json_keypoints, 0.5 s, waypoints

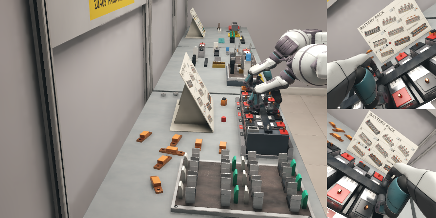R 625 -216 89, 3 0 -100, 100 0 3, 13, tips 24 34 133, 26 80 136, 9 55 79. L 626 81 90, 3 1 -100, -100 1 -3, 13, tips 25 -34 133, 26 -80 135, 9 -56 79. Base. Camera 834 1593 660, 13 -93 -35, -99 -14 0
{"right": {"points": [620.8, -216.2, 208.6, 608.2, -215.6, 88.1, 641.0, -215.7, 89.2], "thumb": [24.4, 34.0, 133.1], "index": [26.0, 79.9, 135.5], "middle": [8.8, 54.6, 79.0]}, "left": {"points": [621.8, 80.5, 209.6, 609.4, 81.2, 89.1, 642.4, 81.0, 90.2], "thumb": [24.7, -34.3, 132.9], "index": [26.0, -80.1, 135.0], "middle": [9.1, -55.5, 78.5]}, "base": [0.0, 0.0, 0.000]}

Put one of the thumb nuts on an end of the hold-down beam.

{"right": {"points": [620.9, -216.2, 240.2, 603.4, -215.7, 119.6, 645.8, -215.8, 121.0], "thumb": [24.4, 27.6, 134.0], "index": [24.9, 88.0, 135.4], "middle": [8.8, 55.0, 89.6]}, "left": {"points": [621.1, 80.2, 240.2, 604.2, 81.0, 119.6, 645.8, 80.8, 121.0], "thumb": [24.6, -28.4, 132.8], "index": [25.0, -87.6, 134.8], "middle": [8.1, -53.4, 90.4]}}
